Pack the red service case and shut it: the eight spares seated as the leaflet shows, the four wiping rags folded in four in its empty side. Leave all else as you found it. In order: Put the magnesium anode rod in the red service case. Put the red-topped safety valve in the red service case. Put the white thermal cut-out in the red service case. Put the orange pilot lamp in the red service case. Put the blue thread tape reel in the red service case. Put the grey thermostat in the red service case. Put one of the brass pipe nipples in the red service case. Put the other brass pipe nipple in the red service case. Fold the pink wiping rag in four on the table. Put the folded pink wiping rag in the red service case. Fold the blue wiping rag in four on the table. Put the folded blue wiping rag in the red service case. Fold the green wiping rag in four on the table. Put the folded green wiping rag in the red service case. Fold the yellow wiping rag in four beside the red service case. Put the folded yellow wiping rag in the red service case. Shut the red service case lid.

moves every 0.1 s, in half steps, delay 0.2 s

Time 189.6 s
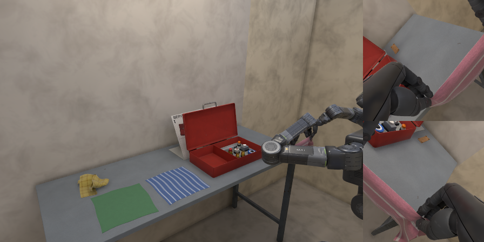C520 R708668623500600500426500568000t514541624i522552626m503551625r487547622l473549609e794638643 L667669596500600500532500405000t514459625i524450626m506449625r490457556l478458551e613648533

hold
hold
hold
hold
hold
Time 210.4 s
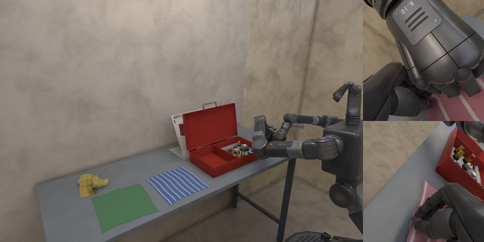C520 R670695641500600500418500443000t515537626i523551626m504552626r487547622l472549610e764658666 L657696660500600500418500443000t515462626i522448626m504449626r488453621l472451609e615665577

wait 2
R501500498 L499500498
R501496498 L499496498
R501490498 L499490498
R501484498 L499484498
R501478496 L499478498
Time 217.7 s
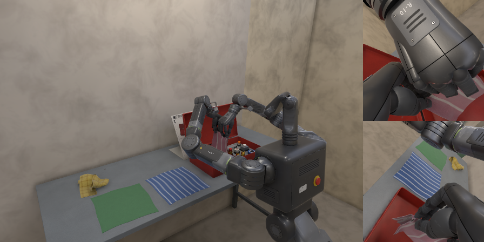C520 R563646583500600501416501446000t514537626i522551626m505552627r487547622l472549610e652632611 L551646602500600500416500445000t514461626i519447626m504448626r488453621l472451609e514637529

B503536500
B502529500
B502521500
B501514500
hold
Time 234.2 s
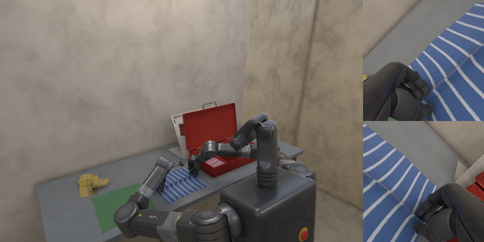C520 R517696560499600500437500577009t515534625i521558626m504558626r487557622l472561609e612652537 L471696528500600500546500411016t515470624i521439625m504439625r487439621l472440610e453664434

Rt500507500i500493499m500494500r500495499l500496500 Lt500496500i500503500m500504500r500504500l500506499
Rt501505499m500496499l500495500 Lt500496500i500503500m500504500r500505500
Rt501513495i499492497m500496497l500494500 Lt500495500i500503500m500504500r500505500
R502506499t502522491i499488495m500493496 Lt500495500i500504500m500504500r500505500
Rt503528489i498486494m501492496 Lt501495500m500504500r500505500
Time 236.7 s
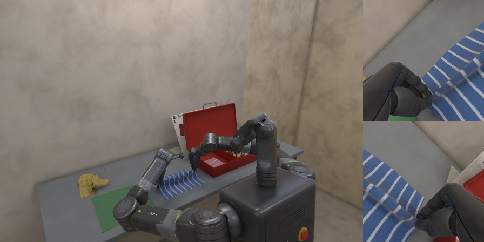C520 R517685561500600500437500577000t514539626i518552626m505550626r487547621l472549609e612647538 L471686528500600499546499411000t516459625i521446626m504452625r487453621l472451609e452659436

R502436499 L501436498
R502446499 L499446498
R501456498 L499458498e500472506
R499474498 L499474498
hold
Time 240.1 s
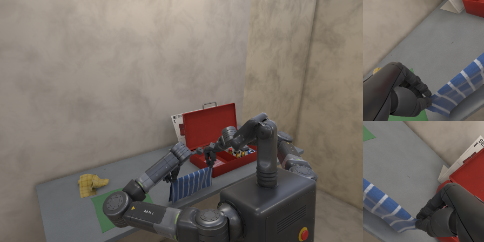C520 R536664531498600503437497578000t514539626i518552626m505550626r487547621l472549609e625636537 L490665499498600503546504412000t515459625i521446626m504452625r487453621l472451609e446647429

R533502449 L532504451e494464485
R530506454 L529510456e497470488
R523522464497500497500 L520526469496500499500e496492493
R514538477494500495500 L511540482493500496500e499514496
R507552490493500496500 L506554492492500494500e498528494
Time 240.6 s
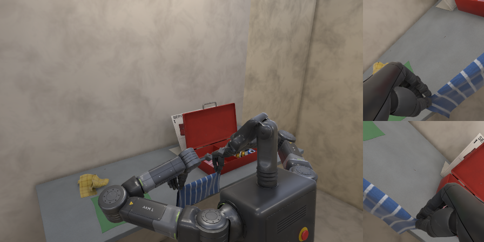C520 R544665519498600503437497578000t514539626i518552626m505550626r487547621l472549609e628635537 L498666487498600503546504411000t515459625i521446626m504452625r487453621l472451609e444638425

R505558494493500496500 L503558495493500496500
R501560498493500496500 L499560498493500496500
R500560500493500496500 L499558502494500495500
R495558506494500495500 L494556508494500495500
R493552512494500495500 L491550513495500497500
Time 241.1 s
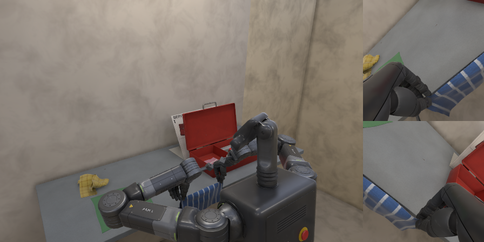C520 R547676516501600498437503578000t514539626i518552626m505550626r487547621l472549609e629642537 L500678485501600498546497411000t515459625i521446626m504452625r487453621l472451609e444644423

R484538523 L482536524495500497500
R477526536498500499500 L475524534
R469514544498500499500 L469512544498500499500
R468508549e486498502 L466506549498500499500
R467506551498500499500 L465504552
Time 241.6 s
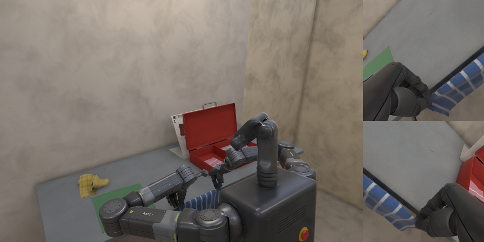C520 R544689520505600493437509577000t514539626i518552626m505550626r487547621l472549609e629648536 L497690490505600492546491412000t516459625i521446626m504452625r487453621l472451609e444651422

R467504551498500499500 L466504549499500498500
R466504549498500499500 L466506549498500499500
R466504549497500497500 L466504549497500497500
R467504551495500497500 L466504549495500497500
R467504551495500497500 L466504549495500497500
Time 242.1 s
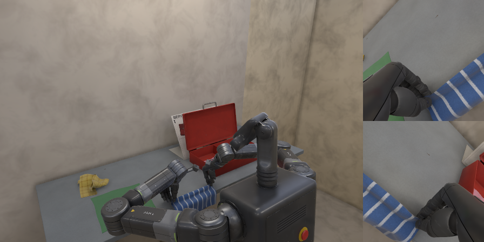C520 R535692533507599490437512577000t514539626i518552626m505550626r487547621l472549609e625648537 L488692502506599490546488412000t515459625i521446626m504452625r487453621l472451609e445651425

R467504551495500497500 L466504549495500497500
R467504551494500495500e461494503 L466502549494500495500
R465502552494500495500e459492502 L466502549494500495500
R465502552495500497500 L466504549495500497500
R467502551495500497500 L465502552495500497500
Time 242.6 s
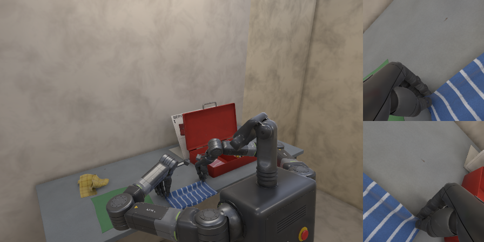C520 R527693546510598485438518576000t514539626i518552626m505550626r487547621l472549609e616649538 L480694515510598485545482413000t516459625i521446626m504452625r487453621l472451609e448652431

R468504549495500497500 L466502549495500497500
R474502539497500497500 L472500539497500497500
R481502526498500499500 L483502526
R491498513 L491500513500498500500
hold
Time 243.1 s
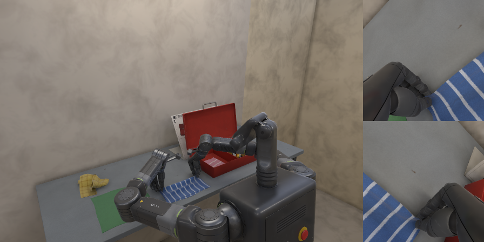C520 R519694557513597480438524575000t514539626i518552626m505551626r487547621l472549609e606648537 L472695526513597480544476414000t516459625i521446626m504452625r487453621l472451609e453651440

hold
hold
hold
Rt503523491i501487495m500495497r500502501l500502501 L499496498t502480492i499513495m500503498r500498501l500498501
R502496499t502507496i503503500m499506499r500509501l498509502 L501494498t500496497i500501498m500492500r499488501l498491502
R502494499t501489499i503514501m500514500r500519501l499520501 L501492498t500513499i500487499m500483500r500479501l499480501
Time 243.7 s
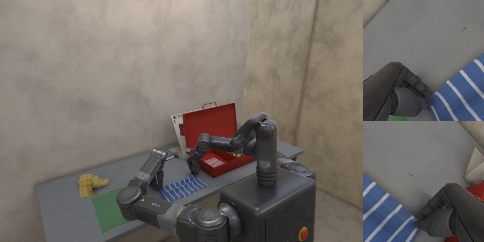C520 R517694560513597479438524575000t514539626i518552626m505551626r487547621l472549609e604648537 L471695529513597480545476414000t516459625i521446626m504452625r487453621l472451609e454651441

Rt501482499i502519501m500517500r500521500l500522500 Lt499520500i500484500m500478501r499477501l500479500
R499494498t501480500i501518499m500513500l502515499 L500496500t499521501i500483500m500484500r501487499l502486499
R498496501t500489500m500510500r500508499 L499498502t500511501i500492500m500491500r501494499l501493499
R495496506t500497500i500504499l501503499 L496496507t500504500r501498499l501497499
R493496510m500503500 L495494510
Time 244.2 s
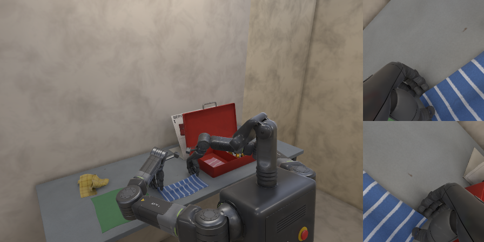C520 R517694560513597479438524575032t515522624i521570626m504568625r487570622l472573610e604648537 L470695529513597480545476414033t515477624i521428626m504429625r487429622l472428610e454651441

R491492511 L493492512
R491488513 L491490513
R493480510 L491482511
R494472508 L494472508
R497458503 L499458502
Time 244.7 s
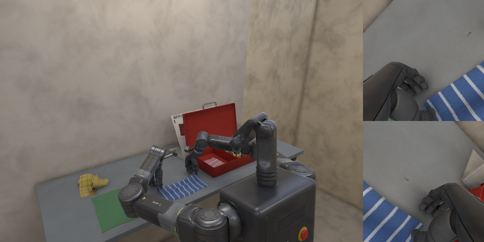C520 R515693563513597479438525575037t515521625i521572626m504572625r487572621l472575609e601647537 L468693532513597480545476414037t515479624i521427626m504427625r488427622l472426609e455650444

R500452500 L502450499500502500500
R504458491502492501500e502478501 L503458497502508499500
R508474483503484503500e516488504 L505474496506516500500
R510484476506476507500 L509482495509524502500e489498484
R510482470507470508500 L511482495511530503500e487496483
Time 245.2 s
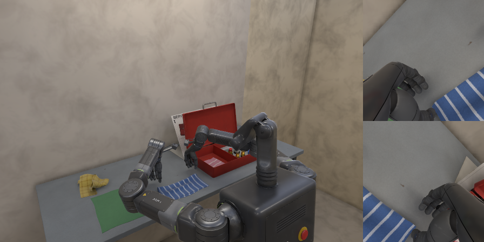C520 R515684563513597481436523573037t515521625i521572626m504572625r487572621l472575609e600643537 L468684533513597480542477412037t515479624i521427626m504427625r488427622l472426609e456646445

R511478466507468510500 L511476495511534503500
R513480465507468510500 L512478492511534503500
R511480468507466510500 L513478494513534502500
R512480469507466508500 L511480495513532502500
R511480468507466508500 L511480495511532503500
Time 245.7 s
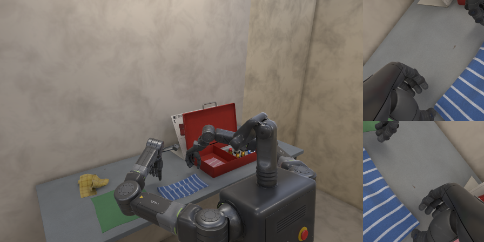C520 R517680557510599489420515558037t515521625i521572626m504572625r487572621l472575609e609643538 L470680533506599486520485403037t515479624i521427626m504427625r488427622l472426609e453645441

R511480466507466510500 L511478495511534503500
R513480467505468511500 L510476493511534503500
R512480469505470509500 L511478495511532501500
R511482474504474507500 L509482495509526502500
R507488481504482505500 L507488496506518500500
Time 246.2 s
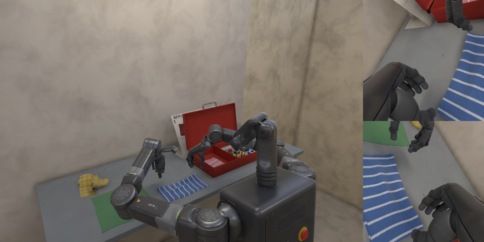C520 R519676550504600497406505533037t515521625i521572626m504572625r487572621l472575609e616645538 L473676532501600495492495400037t515479624i521427626m504427625r488427622l472426609e450646437

R503492489503490503500 L503492497504510501500
hold
hold
hold
R497502490500492500500t500499500i500501500m500501500r501502500l500501500 L508502500500508500500i500499500m500499500r500499500l500498500
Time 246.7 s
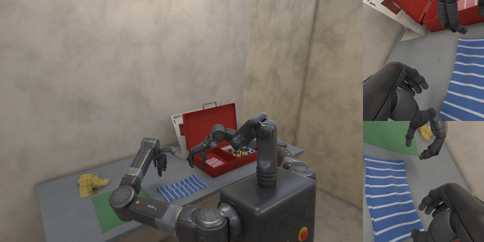C520 R520673546500600501402500519037t515521625i521572626m504572625r487572621l472575609e620645538 L474673532500600500478500402037t515479624i521427626m504427625r488427622l472426609e450647436

R494508481500482500500 L514508504500516500500
R490512472498472501500r500501500 L521512508500526500500l500499500
R487514468498468501500 L524514512500532500500
R486516465499466498500e479508500 L529516512500536500500
R486516465500464500500e479506500 L527516513500536500500
R486514465500464500500 L527516513500536500500
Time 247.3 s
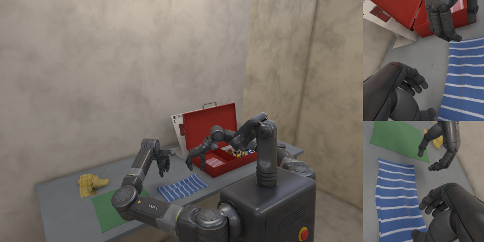C520 R519675542500600500400500506038t515520625i521573626m504573625r488574621l472576609e618647538 L477675533500600500466500406038t515479624i521426626m504427625r487426622l472424609e452649439

R486516465500464500500 L527516513500536500500
R486516465500464500500 L529516512500536500500
R486516465500466500500 L526516511500534500500
R486516465500466500500 L528516511500536500500
R485516463500466500500 L528516511500534500500
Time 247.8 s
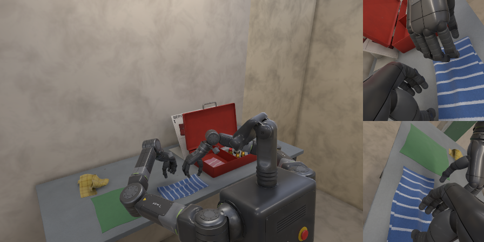C520 R515680533500600500404500472038t515520625i521573626m504573625r487574621l472576609e612650537 L484680537500600500436499423038t515479624i521426626m504427625r487426622l472424609e458651446

R484520465498468501500 L531520512500530500500
R481528470498474499500 L532528511500522500500e529504527
R476538476500484500500 L532542509500514500500e522514519
R474548483 L527550507e515522510
R482548489 L520548503
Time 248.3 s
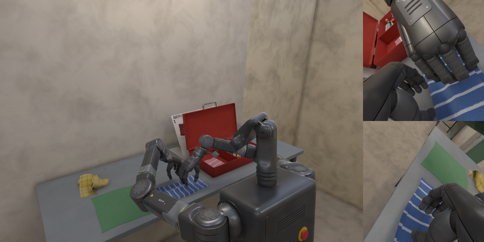C520 R511685526500600500414500449038t515520625i521573626m504573625r487574621l472576609e604654536 L490685540500600499419499441038t515479624i521426626m504427625r487426622l472424609e465652454

R493536496 L508534500
R501518498 L501518498
L501506498
hold
hold
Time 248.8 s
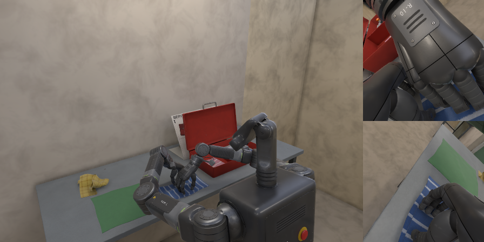C520 R507695523500600500417500445038t515520625i521573626m504573625r487574621l472576609e601659535 L495696542500600499417499445038t515479624i521426626m504427625r487426622l472424609e467657455

hold
R499500498 L499500498i500500499
R499502498
R499504498 L499502498
R502504499
L501504498
R502506499 Li500500501
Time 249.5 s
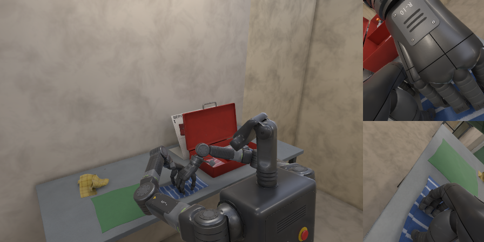C520 R507696523500600500417500445038t515520625i521573626m504573625r487574621l472576609e601659535 L495696542500600500417500445038t515479624i521427625m504427625r487426622l472424609e467657455

L499504498t500501500
Rt500501500i499501500
hold
Rm500501500
hold
Rt500503500i500498500m500497500r500498500l500497500 Lt500497500i500503500m500502500r500503500l500504500
R499504498t500505500i500495500m500495500r500495500l500495500 Lt500495500i500505500m500505500r500505500l500506500
Rt500505500l500495500 Li500505500r500505500
Rt500505500i500495500m500495500r500496500l500495500 Lt500496500i500505500m500505500r500505500l500505500
Rt500505500i501495500m500495500r500496500l500495500 Lt500496500i500505500m500505500r500505500l500505500
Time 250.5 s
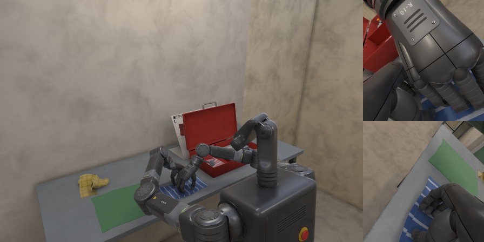C520 R507696523500600500417500445035t515522624i521572625m504571625r487572621l472573609e601659535 L495696542500600500417500445034t515478624i521429625m504429625r488429622l472428609e467657455

Rt500505500i501495500m500495500r500496500l500495500 Lt500496500i500505500m500505500r500505500l500505500
Rt500506500i500495500m500495500r500496500l500495500 Lt500495500i500505500m500505500r500505500l501505500
Rt500506500i500495500m500495500r500496500l500495500 Lt500495500i500505500m500505500r500505500l501505500
Rt500506500i500495500m500495500r500496500l500495500 L499504496t500494500i500505500m500505500r500505500l500505500
Rt500506500i500494500m500495500r500496500l501495500 Lt500495500i500505500m500505500r500506500l500505500
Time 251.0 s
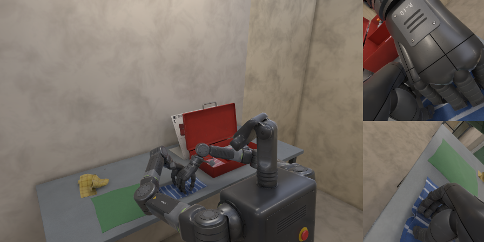C520 R507696523500600500417500445022t515528625i521565625m504564625r487565621l472566609e601659535 L495696542500600500417500445022t515473625i521436626m504436625r488437622l472435609e467657455

Rt500507500i500494500m500495500r500495500l501495500 Lt500495500i500505500m500505500r500506500l500505500
Rt500507500i500494500m500495500r500495500l500495500 Lt500495500i500505500m500505500r500506500l500505500
R502504499t500507499i500494500m500495500r500495500l500495500 Lt500494500i500505500m500505500r500506500l500505500
Rt501508499i500493500m500495500r500495500l500495500 Lt500494500i500505500m500505500r500506500l500505500
Rt501509499i500493499m500494500r500495500l500495500 Lt500493500i500506500m500506500r500506500l500505500
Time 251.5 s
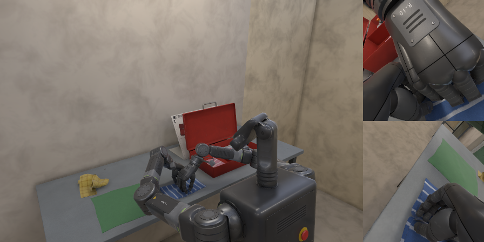C520 R507695523500600500417500445007t514535625i521557626m504556625r487558621l473558609e601659535 L495696542500600500417500445007t515466625i521444626m504444625r487445622l472443609e467657455

Ri500492498m500494500r500495500l500495500 L499504498t500491499i500507499m500506500l500505500
Rt501507498i499494498m500498499r500493500l500496500 Lt500494498i500505498m500502499
Rt501516494i499489496m500495497 Lt501484495i499508497m501504498
Rt502524490i498485494m501493496 Lt502475491i498511495m501507496
Rt503527489i498485494m501492496 Lt503469489i498513495m501509496
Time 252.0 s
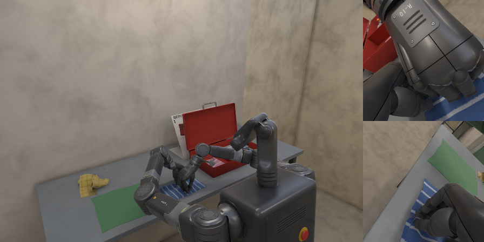C520 R507695523500600500417500445000t515539626i522553626m504551627r487550622l472550609e601659535 L495696542500600500417500445001t515465626i522448626m504449627r487453622l472451609e467657455

hold
Ri499485494
hold
Li499515494
L499504498
hold
